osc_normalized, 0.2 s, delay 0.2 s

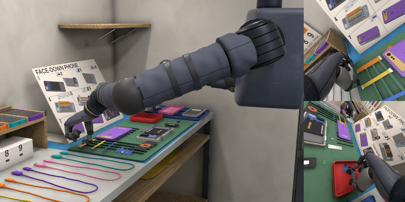R 539 -398 891, 4 4 -100, 68 73 5, 6, tips 18 32 106, 18 62 108, 6 44 74, -10 40 66, -22 39 59. L 646 40 873, 7 -1 -100, -99 13 -7, 11, tips 17 -28 106, 17 -65 108, 6 -44 74, -10 -40 66, -21 -39 59. Base. Camera 54 1215 1291, 27 -94 -20, -96 -27 0

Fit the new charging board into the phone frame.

[0.000, 0.000, 0.000, 0.000, 0.000, 0.000, 0.87, 0.000, 0.000, 0.000, 0.000, 0.000, 0.000, 0.000, 0.000, 0.000, 0.000, 0.000, 0.000, 0.000, 0.000, 0.000, -0.028, 0.003, 0.096, -0.013, -0.003, -0.001, 0.82, 0.001, -0.007, -0.003, 0.002, 0.007, -0.007, 0.001, 0.001, 0.005, 0.001, -0.004, 0.004, 0.000, 0.000, 0.000, 0.000, 0.000, 0.000]
